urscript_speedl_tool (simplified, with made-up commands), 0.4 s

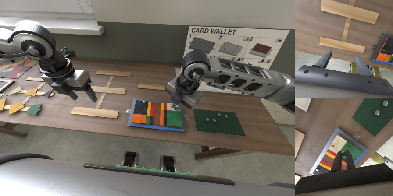R 126 367 219, 0 100 0, 67 0 -74, 13. L -248 311 227, -1 100 0, 99 1 -12, 72. Base. Head 5 54. Camera 434, 0 81 59, 100 0 0

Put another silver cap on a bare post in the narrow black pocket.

right: speedl(in_tool([-0.162, -0.164, 0.000, 0.00, 0.00, 0.00]), a=5)
right: rq_move(255)
left: speedl(in_tool([0.000, 0.000, 0.000, 0.00, 0.00, 0.00]), a=5)
left: rq_move(88)
set_base([0.000, 0.000, 0.000])
set_head([0.00, 0.00])
